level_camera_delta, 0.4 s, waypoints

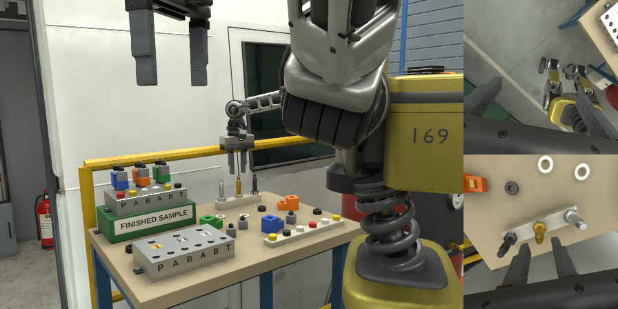R 14 265 1223, 0 100 0, -90 0 -43, 32. L -66 -21 442, 0 100 0, 37 0 93, 110. Base. Camera 391, 0 17 99, 100 2 0

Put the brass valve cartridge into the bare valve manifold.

R502569500501500501500
